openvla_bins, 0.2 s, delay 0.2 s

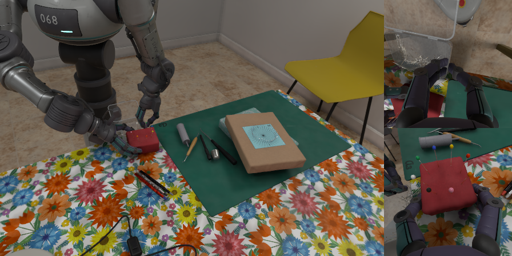R -139 34 652, 76 38 53, 21 64 -74, 59, tips 0 -35 96, 8 35 98, -8 35 96. L -126 -11 734, -26 77 58, 83 -13 54, 0, tips 0 4 96, 8 -4 96, -8 -4 97. Camera 471, 7 -76 -64

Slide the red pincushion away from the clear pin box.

128 128 128 128 128 128 136 128 128 128 128 128 128 128 128 128 129 128 129 128 128 128 0 128 128 128 128 128 128 128 128 128
